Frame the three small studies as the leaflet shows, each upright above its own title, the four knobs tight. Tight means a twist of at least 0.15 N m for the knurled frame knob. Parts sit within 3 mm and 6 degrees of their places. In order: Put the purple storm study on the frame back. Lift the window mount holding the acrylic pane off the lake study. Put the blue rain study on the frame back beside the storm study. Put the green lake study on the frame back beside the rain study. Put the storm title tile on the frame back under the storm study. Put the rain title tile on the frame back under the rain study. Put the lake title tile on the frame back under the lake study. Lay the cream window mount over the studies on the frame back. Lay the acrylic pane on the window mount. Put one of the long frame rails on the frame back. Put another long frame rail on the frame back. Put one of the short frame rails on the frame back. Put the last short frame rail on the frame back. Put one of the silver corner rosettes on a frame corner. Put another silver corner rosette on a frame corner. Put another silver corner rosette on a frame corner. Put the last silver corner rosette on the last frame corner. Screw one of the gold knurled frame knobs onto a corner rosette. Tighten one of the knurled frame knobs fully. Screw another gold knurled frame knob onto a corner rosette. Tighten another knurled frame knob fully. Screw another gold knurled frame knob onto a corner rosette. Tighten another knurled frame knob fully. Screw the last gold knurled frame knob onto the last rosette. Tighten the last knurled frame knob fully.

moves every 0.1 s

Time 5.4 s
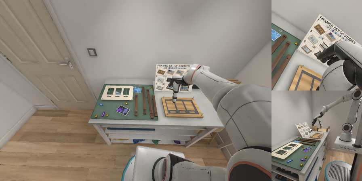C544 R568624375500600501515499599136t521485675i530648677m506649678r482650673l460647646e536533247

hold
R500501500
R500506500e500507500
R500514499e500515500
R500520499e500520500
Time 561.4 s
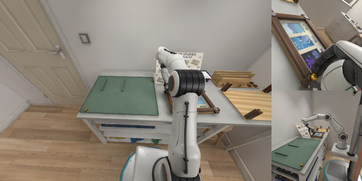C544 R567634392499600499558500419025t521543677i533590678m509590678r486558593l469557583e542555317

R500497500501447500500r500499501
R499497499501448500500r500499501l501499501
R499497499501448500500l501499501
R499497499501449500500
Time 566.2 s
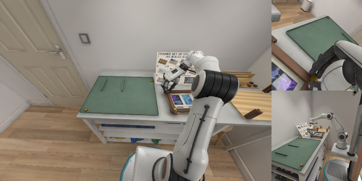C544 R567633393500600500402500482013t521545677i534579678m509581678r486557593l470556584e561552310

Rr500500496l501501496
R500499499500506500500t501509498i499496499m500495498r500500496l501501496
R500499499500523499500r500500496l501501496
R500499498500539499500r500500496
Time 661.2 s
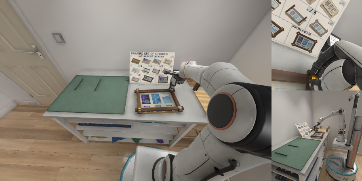C544 R577633398499600500537501593012t520549677i533580678m509584678r486561580l469559573e544533272

R499499501500521499500
R499499501500523499500
R499499501500523499500
R499499501500524499500
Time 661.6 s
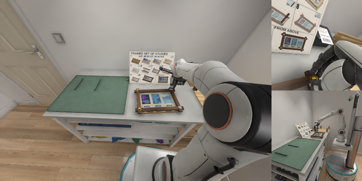C544 R577633398499600500566501575012t520549677i533580678m509584678r486561580l469559573e543533274

R499499501500527498500
R500499501499536498500
R500499502499544499500t504513496i499496498
R500499502499548499500
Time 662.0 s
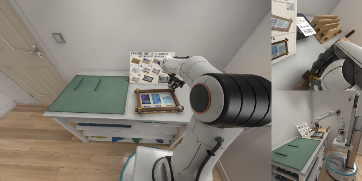C544 R577633398499600501596501527012t521549677i533581678m509584679r486561580l469559573e542536284

R501499501499548499500
R501499501499548499500
R501499501499548499500
R501499501499547500500
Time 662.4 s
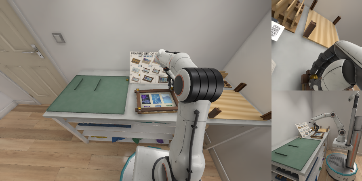C544 R577633398500600501590500456012t522550677i534582678m509584679r486561580l469559573e541545304

R502499500499547500500
R502499500499545500500
R502500500500541500500
R502499499500537500500
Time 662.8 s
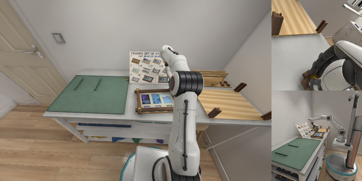C544 R577633398501600500546500411012t522550677i534582678m509584679r486561580l469559573e546559322

R501499499500530500500
R501500499500516501500
hold
hold
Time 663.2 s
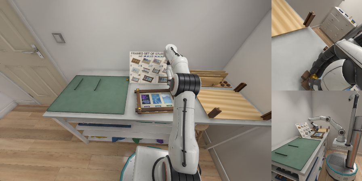C544 R577633398500600500527500404012t522550677i534582678m509584679r486561580l469559573e549565327

R501497499t500511497i499495499
R501495499t500509498m500494497
R500495499m500493497
Rt500511497
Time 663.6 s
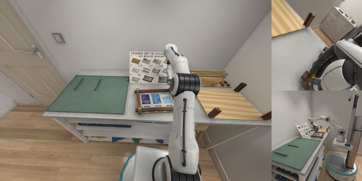C544 R577632398500600500527500404011t522550677i534581678m509584679r486561580l469559573e549565327

Rt500512496i499494498m499492496
Rt500509497i499496498m499494497
Rt500501500i500499500m500496499
Rt500498501i500502501m500499500
Rt500497501i500503501m501501500
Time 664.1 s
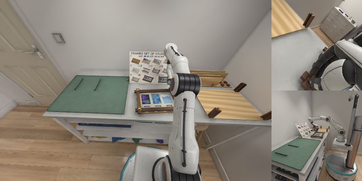C544 R577631398500600500527500404004t522555676i533578677m509582678r486561580l469559573e549565327

Rt500496501i500503501m500502500
Rt500495500i500504500m500503500
Rt500495500i500504500m500503500
R501501499t500493500i501507500m500506500r500499502l500499502
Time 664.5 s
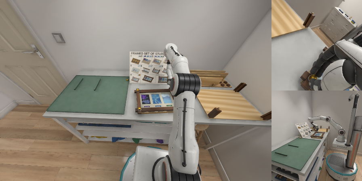C544 R577631398500600500527500404013t522550676i533583677m509586678r486561580l469559573e549565327

Rt500492501i501509501m500506500r500496504l500499504
Rm500503500r500497508l500498504
Rt500497500i500503500m500501500r500499505l502496505
Rr500500504l501497505
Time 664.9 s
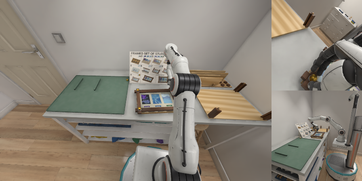C544 R577632398500600500527500404026t522543676i534590678m509590678r486557587l470555579e549565327

R499502498r500500503l501499504
R498504498500498500500r500500503
R499502498500484500500r500500503l501500503
R500499499500470500500r500500503
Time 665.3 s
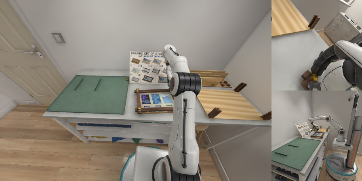C544 R577633398500600500542500409026t522543676i534590678m509590678r486557591l470555583e548563325

R499498499500463500500r500500503l500500502
R499498500500458500500
R499498500501455500500l500501501
R499497499501453500500
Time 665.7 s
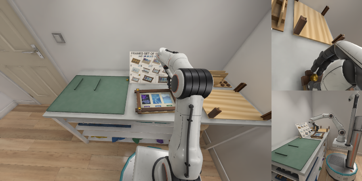C544 R577633398499600499588500452026t522543676i534590678m509590678r486557593l470555584e542550312

R499497498501452500500
R499498499501453500500
R499498499501452500500
R500498498501452500500
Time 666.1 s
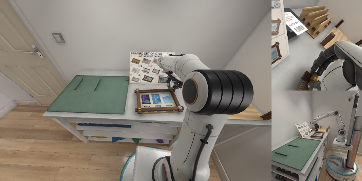C544 R577633398500600499598501522026t522543676i534590678m509590678r486557593l470556585e541538292

R500498498501455500500
R500498498502458501500
R500498498502463501500
R501498498502471500500
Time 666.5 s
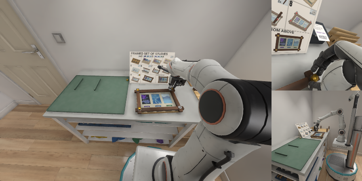C544 R576633398500600499568501573026t522543676i534590678m509590678r486557593l470556585e543534277

R501498499501477500500
R501498499501479501500
R501499498501479501500
R502499498501480501500
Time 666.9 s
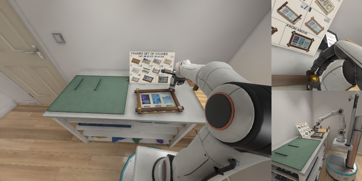C544 R576633398501600499542501591026t522543676i534590678m509590678r486557593l470556585e544533273

R502498499501480501500
R502498500501480501500
R501499499501481501500
R501500499500481501500
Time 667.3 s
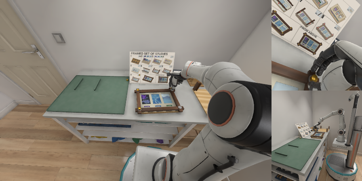C544 R577633398501600500513500599026t522543676i534590678m509590678r486557593l470556585e545533273

R501500499500480501500
R501500499500478501500
R501499499500476501500
R500499500500474501500
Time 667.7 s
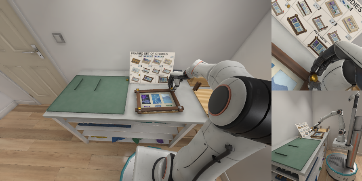C544 R577633398501600500479501598026t522543676i534590678m509590678r486557593l470556585e548534278

R500499500500474502500
R501499499500471502500
R501500499500464502500
R501500499499459501500
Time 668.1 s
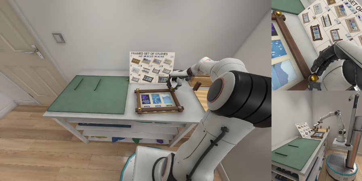C544 R577633398501600501436500576026t522543676i534590678m509590678r486557593l470556585e555538287

R501501499499456501500
R501500499499454502500
R501500499498454502500
R500500500498456501500
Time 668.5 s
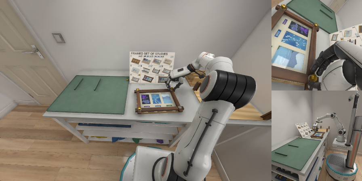C544 R577633398501600502402501519026t522543676i534590678m509590678r486557593l470556585e563548304

R500500500498459501500
R499500500497474501500
R499500500497491500500
R499500499498498500500
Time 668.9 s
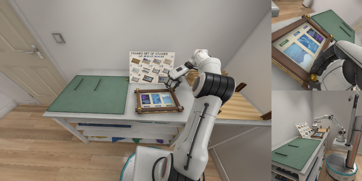C544 R577633398500600501401500487026t522543676i534590678m509590678r486557593l470556585e566557314

hold
hold
Rt500501500m500498500
Rt500504501i500497501m500495500
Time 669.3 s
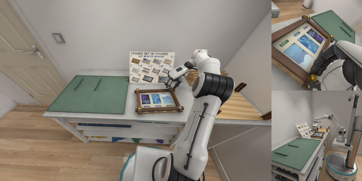C544 R577633398500600500401500487025t522543676i534590678m509589678r486557593l470556585e566558315

Rm500495500
Rt499504500i500495500m500495500
Rt499500500i500493500m500495500
Rm500495500
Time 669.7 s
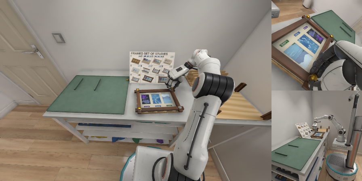C544 R577633398500600500401500487016t521545677i534583679m509583678r486557593l470556585e566558315

Ri500494500m500495500
Rt500500499i500493499m500499499
Rt501507498i500497499m500498499
Rt501512497i499497498m499497498r500500497l500500497
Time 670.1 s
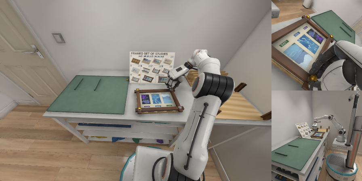C544 R576633398500600500401500487014t521545677i534580679m509581678r486557593l470556585e566558315

R501499499500502500500t501513497i499497498m499496498r500500496l501501496
R500499499500516500500t501510498r500500496
R500499499500532500500r500500496l501501496
R499498498501542500500t501510497i498494498r500500496
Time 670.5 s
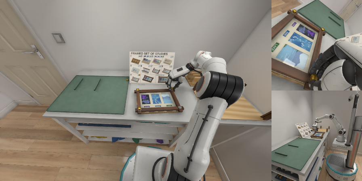C544 R577633398500600498402500518012t521547677i534581678m508580677r486557588l470557579e565553310

R499498498502546499500t502511497m500496498r500501496l500501497
R499498499502548499500t502512497m500495498r500501496l500501497
R499498499502547499500r499501496l500501497
R499498498503544499500r499501496l500501497
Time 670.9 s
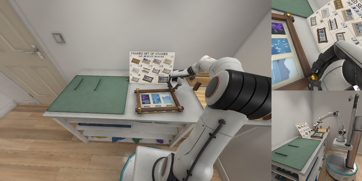C544 R577633398500600498430502572012t520547677i534581678m508580677r486558583l470558576e558541292

R499497498503539499500t503512497i499494498l500501497
R499497499502533499500r500502498
R498498499502529499500
R498498499501526498500r500502498
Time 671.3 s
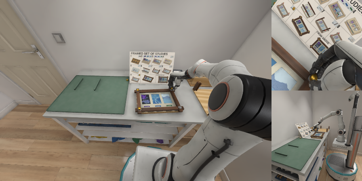C544 R577633398499600499480501598012t520547677i534581678m509580678r486560580l469559573e550535280

R498498499501525498500
R498498499501523499500
R498497499501520499500
R498497500501519499500
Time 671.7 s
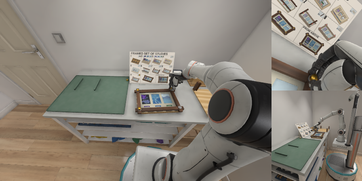C544 R577633398499600499513501599012t520547677i534581678m509580678r486561579l469559572e546534274

R498497500501519499500
R498498500500520499500
R498497500500520499500
R498497500500520499500
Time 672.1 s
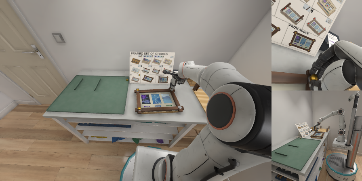C544 R577633398499600500542501591012t520548677i534581678m509581678r486561579l469559572e544533273

R498497500500521499500
R498497501500522499500
R498497501500521499500
R498497501500525499500
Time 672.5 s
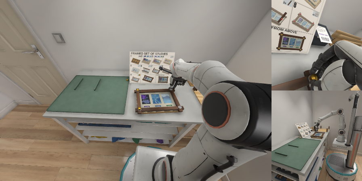C544 R577633398499600500569501572012t520548677i534581678m509581678r486561579l469559572e543534275

R499497500500534499500
R499497501500541499500
R499497501499545498500
R499497501499548498500
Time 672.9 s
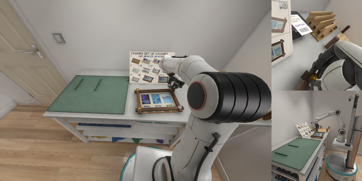C544 R577633398500600501598500518012t520548677i534581678m509581678r486561579l469559572e542537286

R499497501499548499500
R500497500499548500500t504511497i498493498
R501498500499547500500
R501498500499547500500
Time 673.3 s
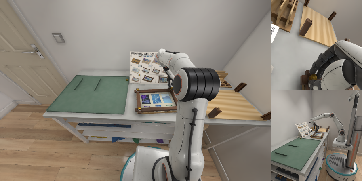C544 R577633398500600501586500448012t521547677i534581678m509580678r486561579l469559572e542546307

R501498500499546500500
R501498500499542500500
R501498499499539500500
R501498499500535500500
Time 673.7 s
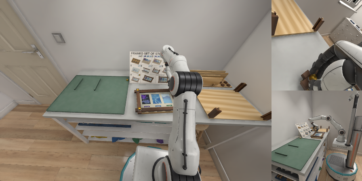C544 R577633398501600500539500408012t522547677i534581679m509580678r486561579l469559572e546560323

R501499499500523500500
R501498499500509501500
R501498499
hold
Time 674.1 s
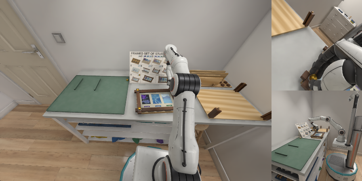C544 R577633398500600500526500404012t522547677i534582679m509580678r486561579l469559572e549565327

Rt501509498i499493498m500496499
Rt501503499i499497499m500499499
Rt500499500i500501500m500501500
Rt500499500i500502500
Rt500499500i500502500m500502500
Rt500498500i500502500m500502500
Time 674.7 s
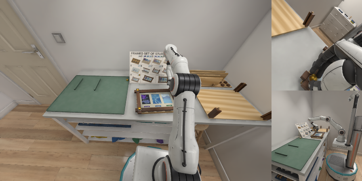C544 R577633398500600500526500404016t521545677i534584679m509583678r486561579l469559572e549565327

Rt500495500i500506500m500506500r500499501l500499501
Ri500507500m500509500r500500505l500499502
Rt500498500m500506500r500498505l501497508
Rt500501500i500502500r500498509l501497506
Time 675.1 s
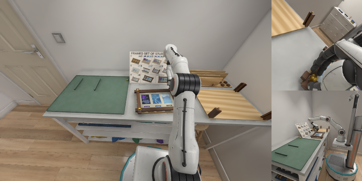C544 R577633398500600500526500404028t521541677i534591679m509591678r486559585l469556578e549565327

Ri500500499r500499506l502497505
R500500499r499501505l501499504
R499500500500498500500r500500503
R499500500500486500500r500500503
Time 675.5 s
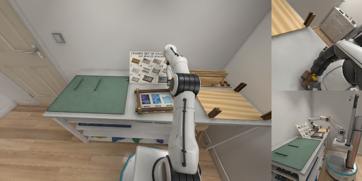C544 R577633398500600500530500405027t521542677i534590678m509591678r486559591l470555583e549565327

R500499500500473500500r500499502l500501502
R499498499500466500500r500499502
R500498499501461500500
R499498499501456500500
